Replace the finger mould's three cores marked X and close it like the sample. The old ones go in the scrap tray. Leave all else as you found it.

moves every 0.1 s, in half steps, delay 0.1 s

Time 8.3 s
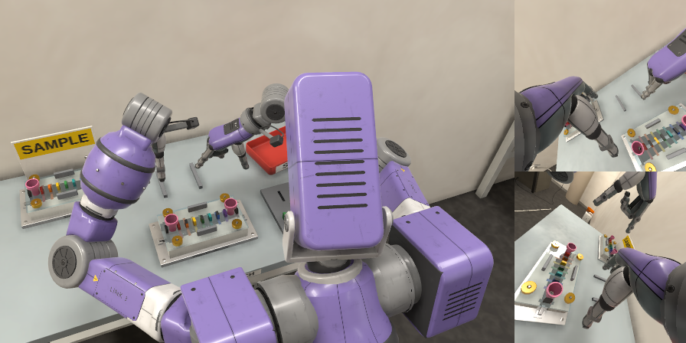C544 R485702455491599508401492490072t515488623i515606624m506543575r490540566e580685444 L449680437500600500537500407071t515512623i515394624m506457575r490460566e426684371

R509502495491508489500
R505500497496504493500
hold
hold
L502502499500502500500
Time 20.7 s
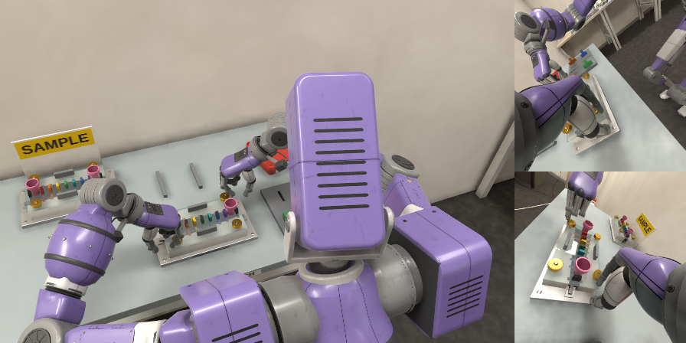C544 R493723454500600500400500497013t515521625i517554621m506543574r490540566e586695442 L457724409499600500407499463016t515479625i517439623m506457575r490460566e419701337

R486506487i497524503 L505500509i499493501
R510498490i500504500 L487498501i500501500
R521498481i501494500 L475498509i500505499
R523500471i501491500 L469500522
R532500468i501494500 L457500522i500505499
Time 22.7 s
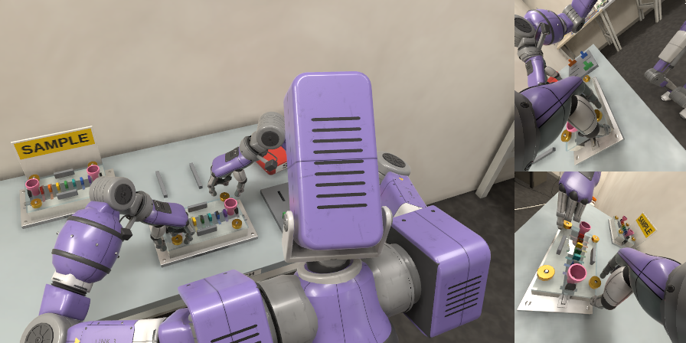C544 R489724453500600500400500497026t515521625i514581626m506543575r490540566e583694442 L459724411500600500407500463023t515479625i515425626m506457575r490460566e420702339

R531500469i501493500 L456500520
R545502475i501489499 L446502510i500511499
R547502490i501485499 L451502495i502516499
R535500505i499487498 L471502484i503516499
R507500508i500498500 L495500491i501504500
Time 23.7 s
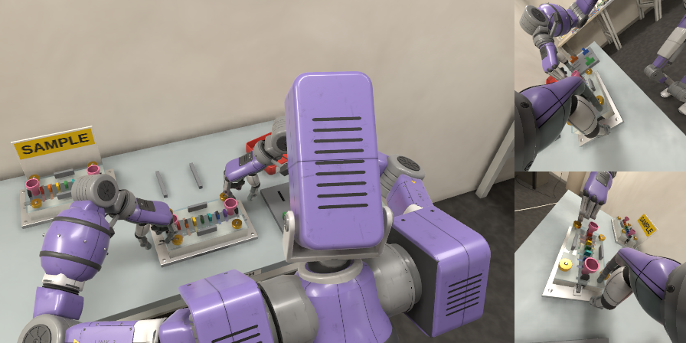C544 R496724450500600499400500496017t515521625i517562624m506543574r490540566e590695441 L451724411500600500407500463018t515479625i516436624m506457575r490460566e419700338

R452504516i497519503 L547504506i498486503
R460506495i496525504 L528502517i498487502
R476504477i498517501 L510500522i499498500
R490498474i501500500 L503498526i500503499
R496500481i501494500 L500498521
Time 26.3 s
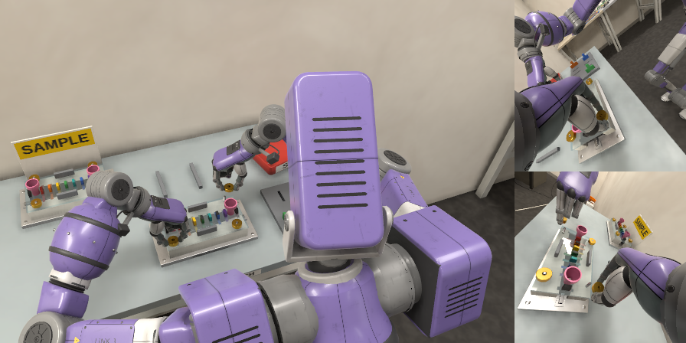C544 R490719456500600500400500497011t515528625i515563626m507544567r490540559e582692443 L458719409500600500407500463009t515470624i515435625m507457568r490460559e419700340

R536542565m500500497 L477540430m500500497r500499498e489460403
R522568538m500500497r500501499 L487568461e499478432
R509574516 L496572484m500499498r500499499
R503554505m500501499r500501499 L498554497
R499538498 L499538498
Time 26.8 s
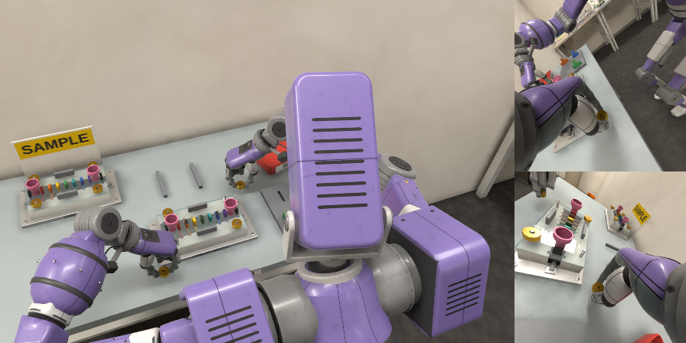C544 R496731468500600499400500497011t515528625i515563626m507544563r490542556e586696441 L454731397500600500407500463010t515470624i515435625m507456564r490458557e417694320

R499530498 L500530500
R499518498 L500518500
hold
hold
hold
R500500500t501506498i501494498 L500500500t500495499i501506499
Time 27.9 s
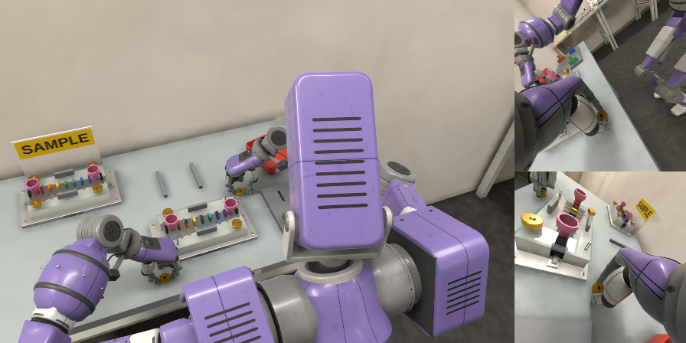C544 R496737467500600500400500497015t515525625i515565626m507545563r490543556e586699440 L454737397500600500407500463013t515472624i515433626m507456563r490458557e418695319

R500478500t500494500i500508500m500500502r500499504 L500478500t500505500i500495500m500501504r500501503
R500454500t500496500m500499507r500499505 L500454500t500505500m500501507r500501505
R499424498t500498500i500504500m500498508r500499505 L501422502m500501507r500501505
R500408491500498500500m499499507r500499505 L500406512500498500500m499500506r500501506
R498418460500488500500m499500504r500499505e501460511 L499418544500488500500
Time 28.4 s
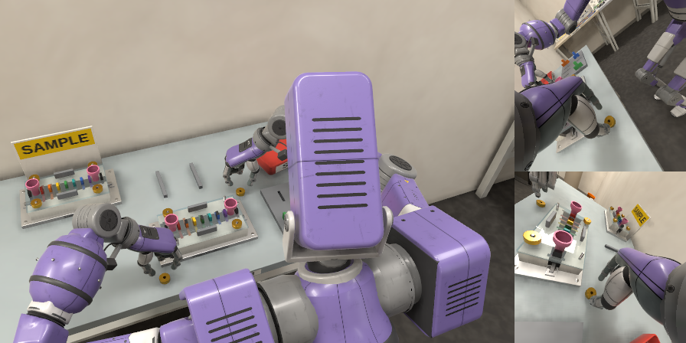C544 R496725467500600500400500497022t515521625i515573626m507543570r490541561e586696442 L454725397500600500407500463020t515478624i515428626m507457571r490459562e417694321

R497446426500478500500 L498448579499478498500
R495468402500472500500m500501502 L497470605499472498500m500499502r500500501
R496480395500468500500r500500501 L496482612500470500500r500500501
R496490390499466498500m500500501 L496490612501468502500
R495500397497468499500 L497498605501468502500
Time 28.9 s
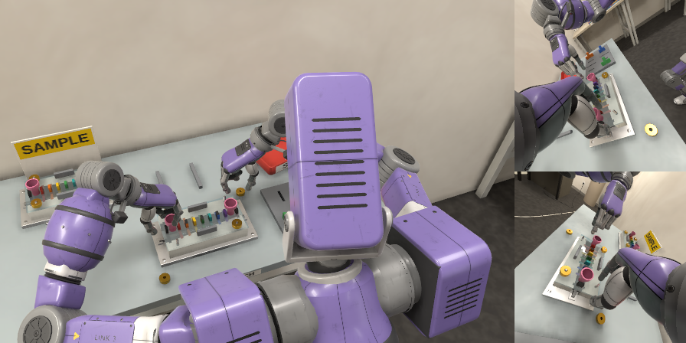C544 R495714446500600501403500475022t515521625i515573626m506544574r490540566e586691443 L454714419501600500417500444021t515478624i515428626m506456574r490460566e419699342

R497524426498478501500 L497524577501478502500
R498546460498490501500 L498548545501488502500
R500554484 L498558517
R502548495e509518492 L497550504e500514484
R510530501 L491532496
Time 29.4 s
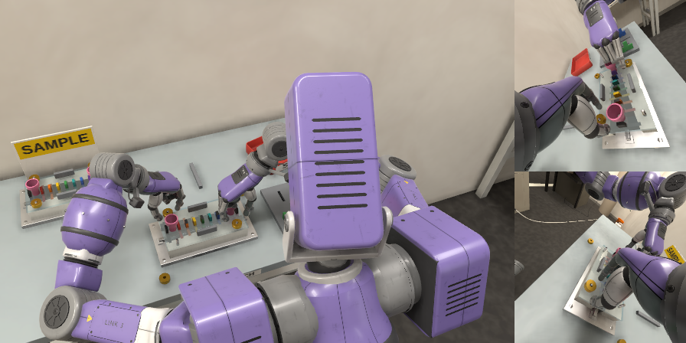C544 R495722432500600500407500463022t515521625i515573626m506543574r490540566e586696441 L453722433500600499425500434021t515478624i515428626m506456574r490460566e423702354

R517510502 L483510494
R526500492 L472502500
R530500481 L465500508
R544502480i500495499 L452500504
R553502488499498498500i502489499 L442500491i499510499
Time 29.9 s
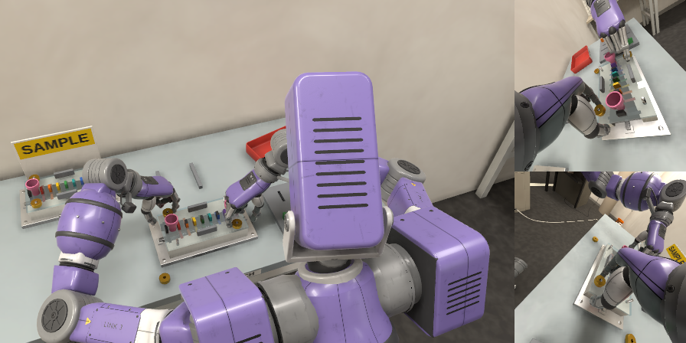C544 R500725430499600500407499463027t515521625i513583626m506543574r490540566e591698440 L448725434500600500425500434027t515478624i515417626m506456574r490460566e423702352

R549502502i502483498 L452500479i501517498
R532500516i501479498 L476500477i503520498
R506500510i500492499 L500500491500500500500i501507499
R487500505i499501501 L513502502i500498501
R474500510i499505501 L527500499
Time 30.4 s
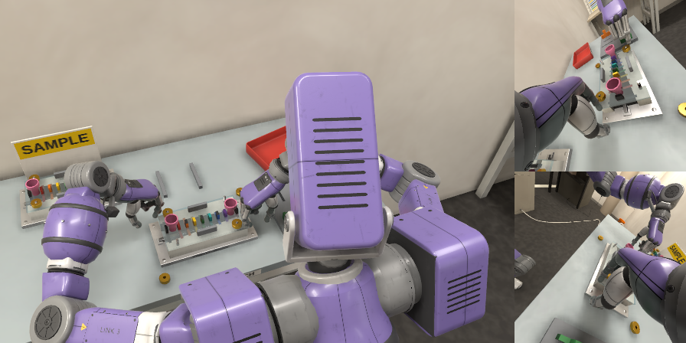C544 R507725431500600500407499463019t515521625i516567625m506543574r490540566e600698439 L441725431500600500425500433019t515479624i515432624m506456574r490460566e421701348

R468500520 L539500492i500497501
R456500520 L548500496
R445502512i497512502 L553504509i499491501
R451504498i497519504 L541504520i498486502
R466506485i496526505 L524504526i497481503
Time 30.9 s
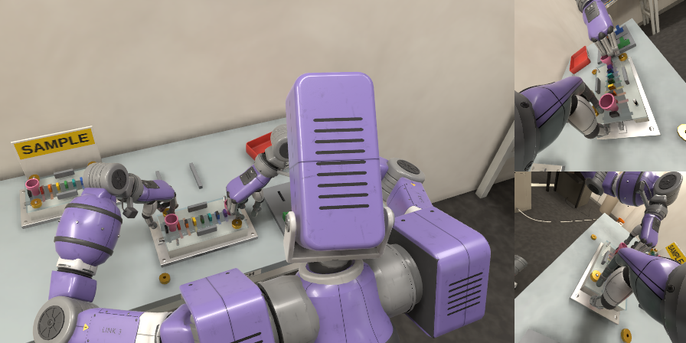C544 R498724435500600500407500463013t515521625i517555621m506543574r490540566e591698441 L452724431500600500425500434017t515478624i516437624m506456574r490460566e422703349

R490506483i497526503 L501500511i499490501
R512500493i500506500 L486496496i500501500
R525498491i501496500 L474498499i500504499
R531500482i501492500 L464500509i500505499
R542500481i501493500e545496495 L450500505
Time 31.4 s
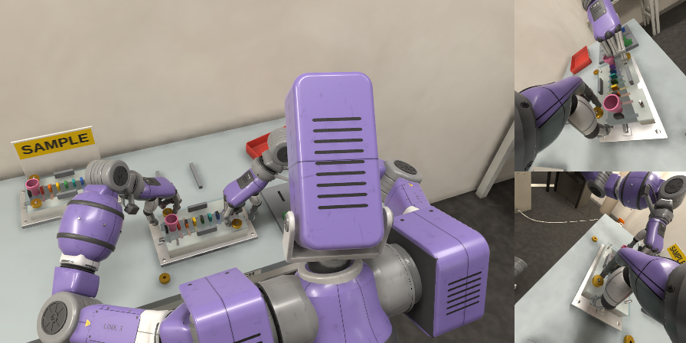C544 R498724431500600500407499463026t515521625i514580626m506543574r490540566e589698440 L450725433500600500425500434025t515479624i515421626m506456574r490460566e423703351

R553502488i501489499 L441500494i500511499
R548500503i502483499 L454500480i501518499
R532500516i500480498 L477502476i503519499
R506500510i500492499 L499502489i501505500
R487502505i500501500 L513500502i500498500
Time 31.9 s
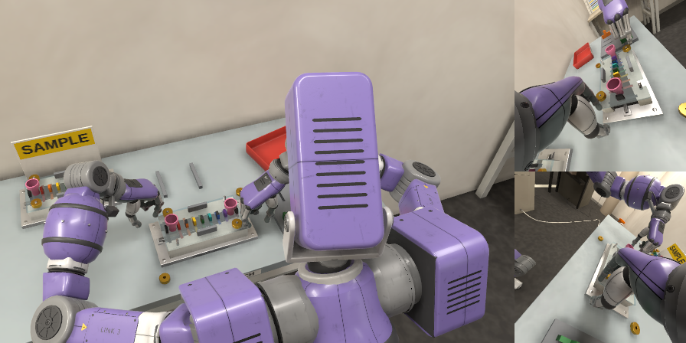C544 R508725431499600500407499463020t515521625i515568625m506543574r490540566e600698439 L440725430500600500426500433019t515479624i515432625m506456574r490460566e421702349

R474500510i499504501 L527500499i500496501
R468500520 L537500493
R456500520i499506501 L548500496i500496501
R446502514i498513502 L553504509i499491501
R451502498i497520503 L541504520i498486502
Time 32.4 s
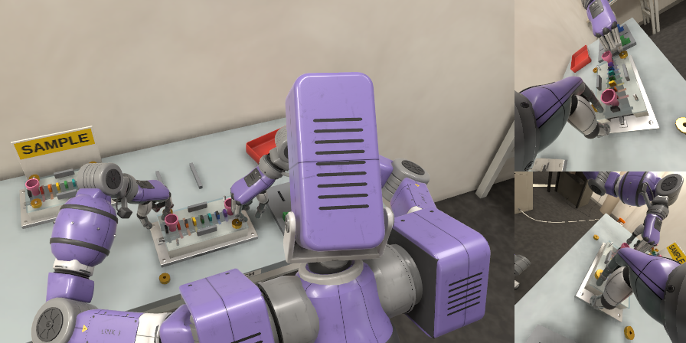C544 R501724434500600500407500463013t515521625i517555622m506543574r490540566e593698440 L449724430500600500425500433016t515478624i517439623m506456574r490460566e422702348

R463504484i496527504 L524502526i497483502
R489506481i497527503 L501500511i499492501
R512500493i499507501 L486498496i500501500
R526498492i501495500 L475498500i500504500
R531500482i501491500 L464500509
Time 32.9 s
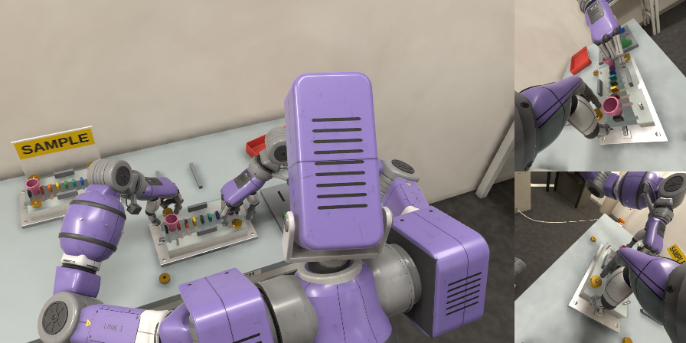C544 R497724432500600500407500463026t515521625i514581626m506543574r490540566e588698441 L451724432500600500425500433023t515479624i515424626m506456574r490460566e423703352

R540500482i501493500 L452500504i500505499e494486497
R550500488i502489499 L442502491i500510499
R549500502i502483499 L452502479i501517499
R532502516i501479498 L477500476i503520499
R507502512i500491499 L500500491i501507499
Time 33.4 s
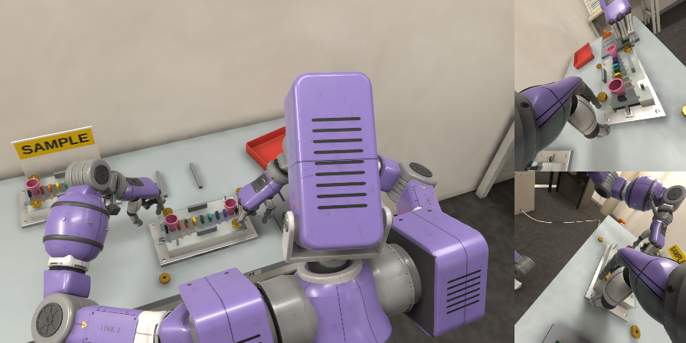C544 R507724430499600500407499463022t515521625i515572625m506543574r490540566e598698439 L440724431500600500426500433021t515479624i515428625m506456574r490460566e422701350

R486500503i499501500 L513502502i500499500
R474498510i499504501 L527500499i500496501
R468500520i499504501 L537500493i500496501
R457500522i499506501e459492509 L548500496
R447502512i498513502 L553502509i499491501
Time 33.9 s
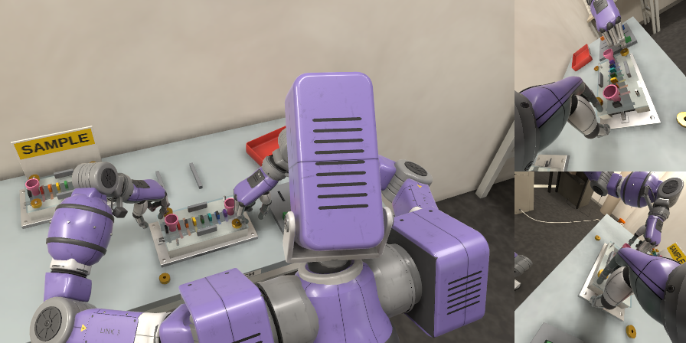C544 R503724433500600500407500462015t515521625i517559623m506543574r490540566e595698440 L446724430500600500426500433017t515478624i516437624m506456574r490460566e421702348

R451504498i497520503 L543504519i498486502
R463506484i496526504 L524504526i497483502
R479506480i497526504 L509502516i499491501
Ri499506501 Li500501500
Ri501495500 Li500504500
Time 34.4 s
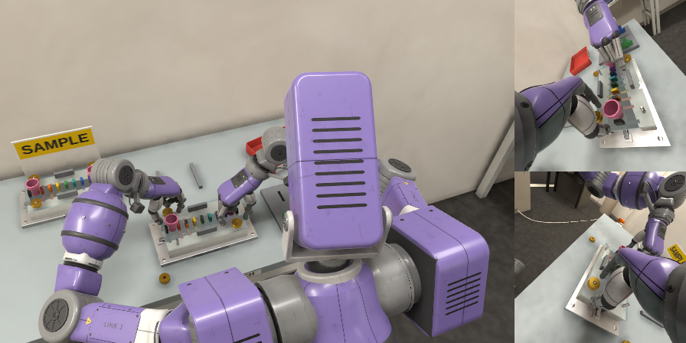C544 R494724432500600500407500463026t515521625i514581626m506543574r490540566e586697441 L453724433500600500425500433024t515478624i515423626m506456574r490460566e423703352

Ri501491499
Ri501493499 L500500500i500503500
hold
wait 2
R510500501 L493500495
R519500501 L482500492
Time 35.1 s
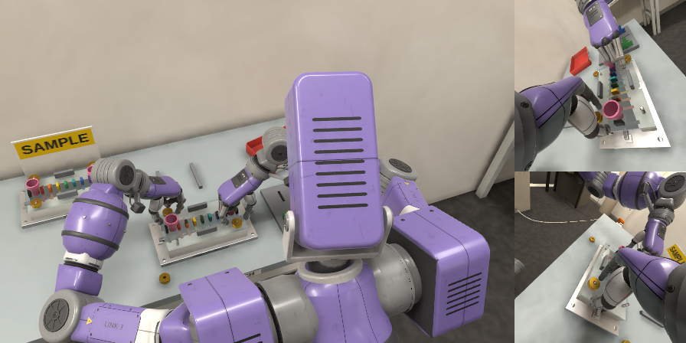C544 R495724432500600500407500463022t515521625i515573625m506543574r490540566e586697441 L453724433500600500425500433022t515479624i515427626m506456574r490460566e423703352

R527500492 L472500500
R530500481 L464500509
R544502480i501495500 L450498505
R553502488i502489500 L441500492i500510499
R549502502501500497500i502482499 L453500481i501517498
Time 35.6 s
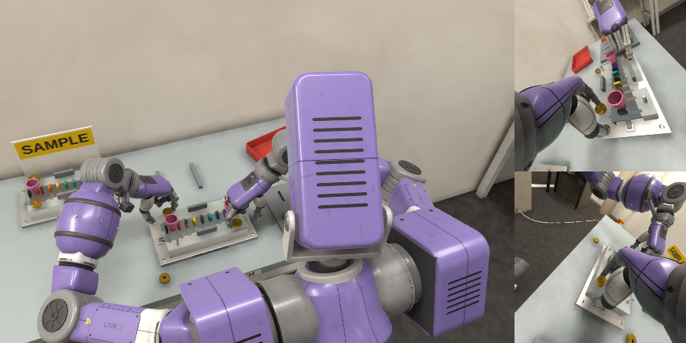C544 R501724430499600500407499463029t515521625i513586626m506543574r490540566e593698440 L447724434501600500425501434028t515479624i514415626m506456574r490460566e423702352

R534500515i500479498 L477500476i503520498
R508500509i500492499 L499500489i501507499
R486500503i500502500 L513500502i500499501
R474500510i499505501 L527502499i500496501
R468500520 L537500493
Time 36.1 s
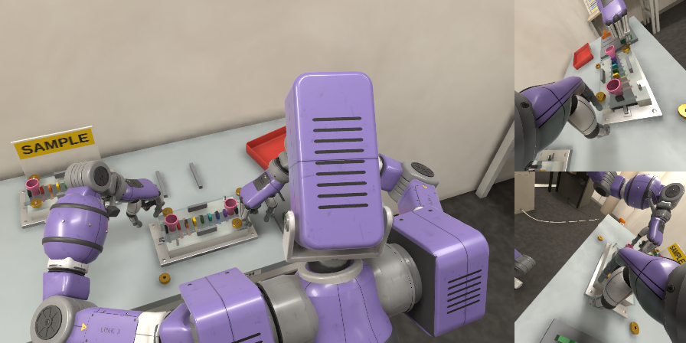C544 R507724431500600500407500463020t515521625i516568625m506543574r490540566e598698439 L442724431500600500425500433020t515479624i515431625m506456574r490460566e421701349

R457502522 L548500496i500496500
R446502514i498511502 L553502509i499491501
R449504499i497519503e457494508 L544504521i498487502
R463506484i496525504 L524504526i497483503
R490506483i497525503 L500502509
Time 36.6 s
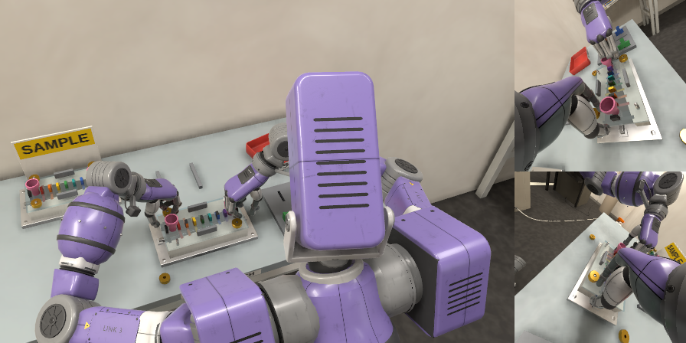C544 R497723435500600500407500463015t515521625i516559623m506543574r490540566e589697441 L452724432500600500425500434020t515478624i516431625m506456574r490460566e423703351

R512498493i500506500 L486496496i500501500e494490494
R526498490i501495500 L475498500i501504500
R533500481i501492500 L462500510i501504500
R542500481i501493500 L452502504i500505499
R551502489i502488499 L443502493i499510499
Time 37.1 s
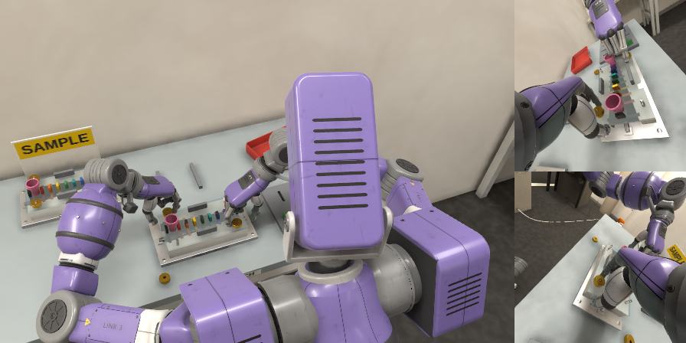C544 R499724431500600500407500463027t515521625i513582626m506543574r490540566e591697441 L449724433501600500425500434026t515479624i516419626m506456574r490460566e422702352

R548502503i502482499 L453500481i500517499
R532500516i500480498 L476500477i503521499
R506500510i500494499 L498500488i501509499
R487500505i499502500 L513502499i500499500
R474500510i499505501 L527502499i500496501
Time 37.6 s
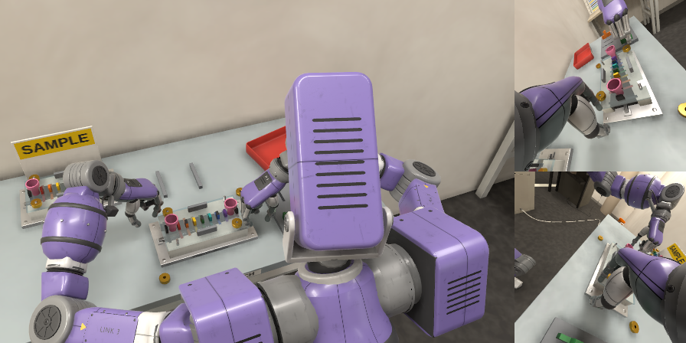C544 R508724431500600500407500463019t515521625i516567625m506543574r490540566e599698439 L441724430500600500425500433019t515479624i515432625m506456574r490460566e421701348

R468500520 L537500493i500496501
R456500520 L549500498
R445502512i498512502 L555502508i499491501
R451504498i497519503 L544504521i499486502
R464506486i496526505 L523504524i498483502
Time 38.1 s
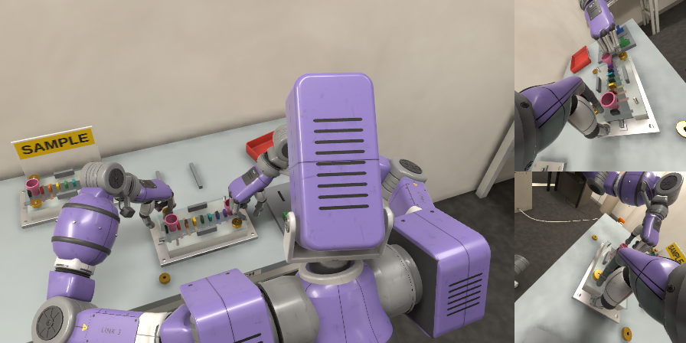C544 R500723434500600500407500463013t515521625i517554621m506543574r490540566e591697441 L450724430500600500425500433016t515478624i517439623m506456574r490460566e422702349

R490506483i497527504 L500500512i499494500
R512500493i500508500 L485498497i500502500
R526498490i501495499 L473498501i500504500
R532500480i501491499 L464500509
R542500481 L452500504i499505499
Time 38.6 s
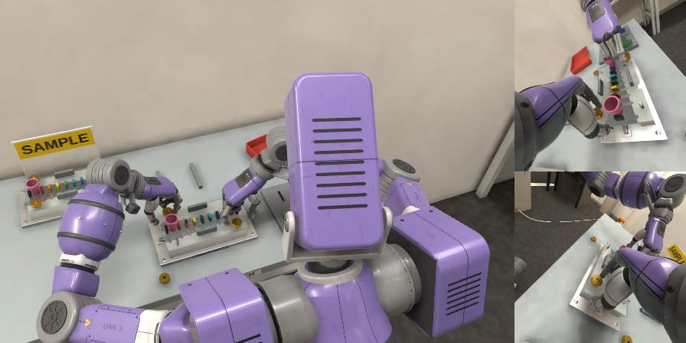C544 R498724432500600500407500463026t515521625i514579626m506543574r490540566e589698441 L450724433500600500425500434024t515479624i515423626m506456574r490460566e423703352

R551502489i502488500e553494493 L442500491i499510499
R547500506i502483499 L454500480i501517499
R530500517i500480499 L477500476i503520499
R506500510i500494499 L499500489i501506499
R486500503i499502500 L513502502i500499500
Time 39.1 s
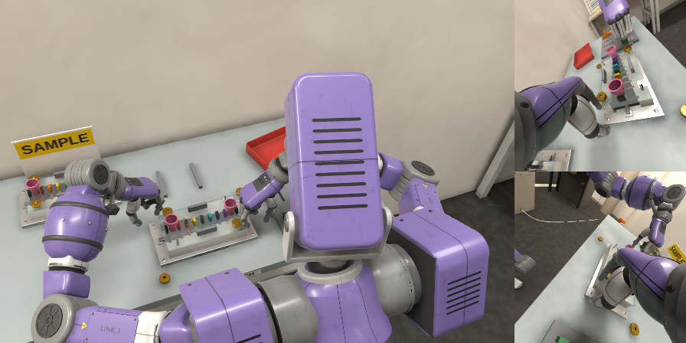C544 R508724430500600500407500463021t515521625i516569625m506543574r490540566e599697439 L440724431500600500425500433020t515479624i515430625m506456574r490460566e421701349

R474500510 L527502499i500496501
R468500520i499504501 L537500493i500496501
R457500522i499506501 L548500496
R446502514i498512502 L555502508i499491501
R451504498i497519503 L543504519i498486502
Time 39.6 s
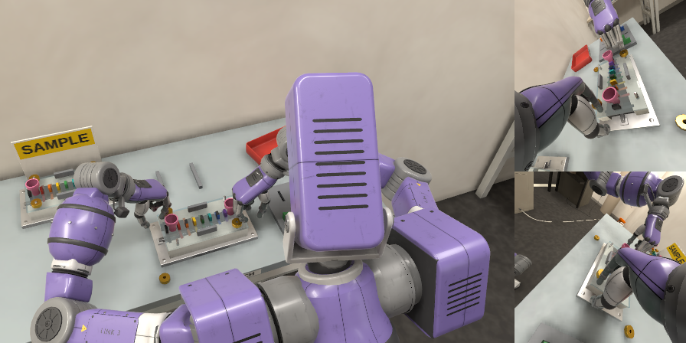C544 R502723434500600500407500462014t515521625i517557623m506543574r490540566e593697440 L447723429500600500426500433016t515478624i516438623m506456574r490460566e421702348

R463506484i496525504 L524502526i498483503
R490506483i497524503 L500500512i499494501
R515500494i500505501 L486498496i500502500
R526498490i501495500 L475500500
R530500481i501492500 L464502509i500504499e496488500
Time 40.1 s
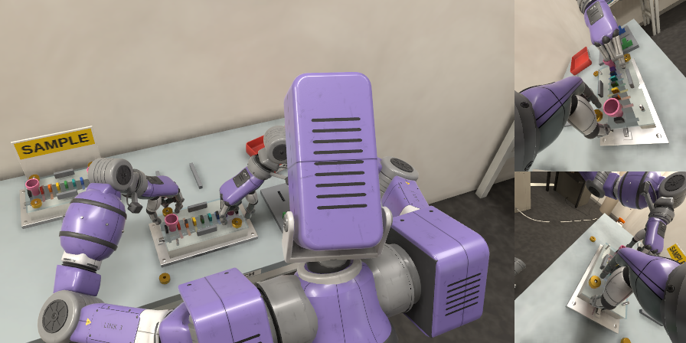C544 R496724432500600500407500463026t515521625i514581626m506543574r490540566e588697441 L452724432500600500425500434023t515479624i515424626m506456574r490460566e423703352

R542500481i501493499 L450500505
R552502491i501489499 L444500490i500510499
R549502505i501484499 L456500479i502516499
R529500516i499486498 L480502477i503515499
R505500509i500497500 L498500492i501504500
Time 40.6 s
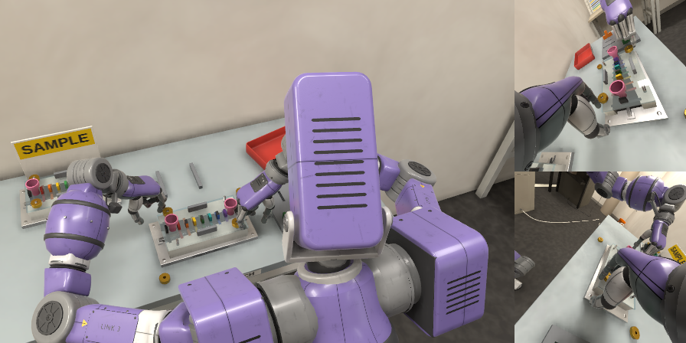C544 R507724429500600500407500463022t515521625i515572625m506543574r490540566e598698439 L441724432500600500426500433022t515479624i515427625m506456574r490460566e421701350

R484500504i500502500 L513502502i500498500
R474500510i500504501 L527500499
R468502520 L538500490i499497500
R457502522 L548500496i499496501
R446502514i497512502 L553504509i499491502
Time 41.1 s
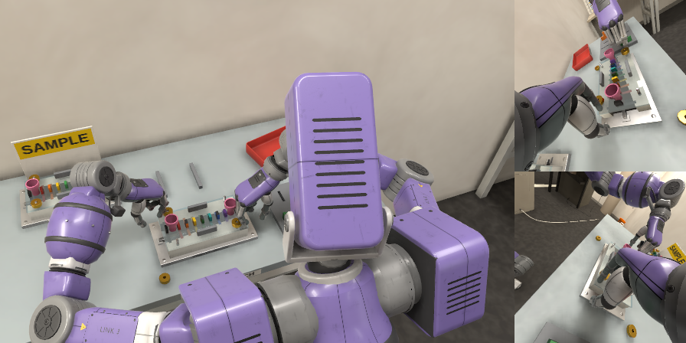C544 R504724432500600500407500462017t515521625i517562624m506543574r490540566e595698440 L445724430500600500426500433018t515478624i516435624m506456574r490460566e421701348

R451504498i496519503e456494507 L542504522i498487502
R464506481i496525504 L520502528i498487502
R483504470i498518501 L503498526i499497500
R498498471i500501500 L493500525i500502500
R503498480i501494500 L494500517i500504499
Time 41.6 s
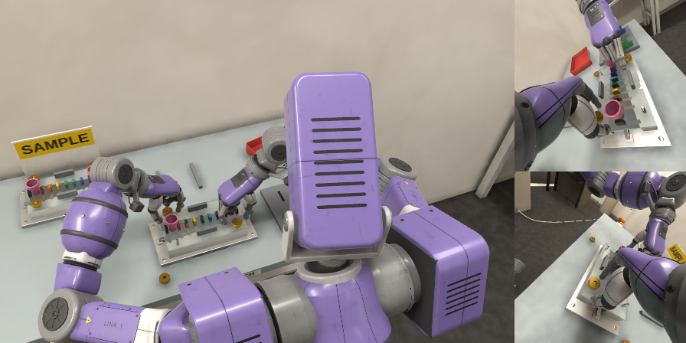C544 R495724431500600500407500463025t515521625i513579626m506543574r490540566e586697441 L453724434500600500425500433023t515478624i514423626m506456574r490460566e423703353

Ri501492500 L497500506i500503500
hold
Li500501500
hold
hold
Rt500505500i500492500 Lt500496500i500505500
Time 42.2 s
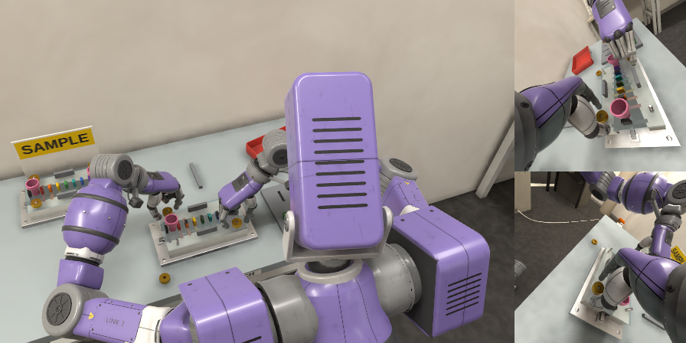C544 R495724429500600500407500463023t515521625i515573626m506543574r490540566e587697441 L452724436500600500425500433022t515479624i515427625m506456574r490460566e424703355

hold
Rt500505500i500492500 Lt500496500i500505500
Rt500505500i501492500 Lt500496500i500505500
Rt500505500i501492500 Li500505500
Rt500502500i501495499 Lt500497500i500505500
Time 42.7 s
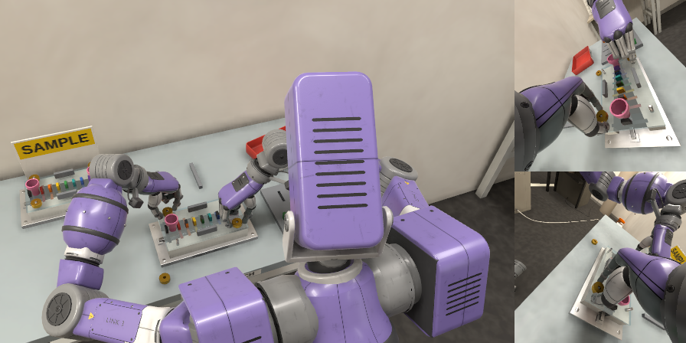C544 R495724429500600500407500463013t515527625i515565627m506543574r490540566e587697441 L452724436500600500425500433013t515473624i515434626m506456574r490460566e424703355

Rt500506498i501491497m500500499r500500499 Lt500496500i500501500
Rt501511497i502488496m500500497r500500497 Lt501500500i500503499
Rt501513496i502486495 Lt501496499i501507498m500500499r500500499
Rm500500497r500500497 Lt501492498i502511497m500500497r500500497
Rm500500497r500500497 Lt501489497i502513496
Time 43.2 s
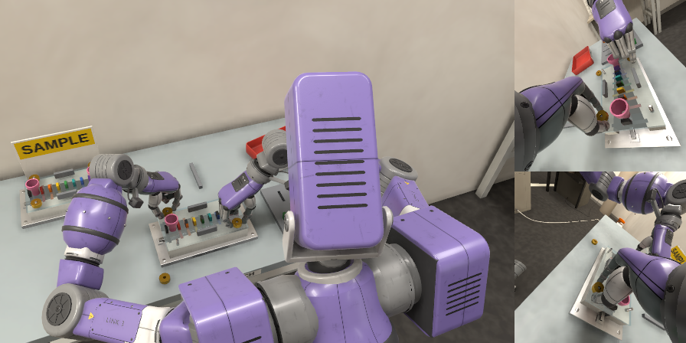C544 R495724429500600500407500463011t515528624i515563626m506543571r490540563e587697441 L452724436500600500425500433011t515472624i515435625m506456574r490460565e424703355

Rt501508498i501490497m500500497 Lm500500497r500500497
R500492500t501505499i501493498m500500497r500500497 L500492500i501512497m500500497r500500497
R500480500m500500497r500501498 L497480499m500500497
R512474493t500505499 L486472503m500500497r500500497
R532478484 L466476510m500500497
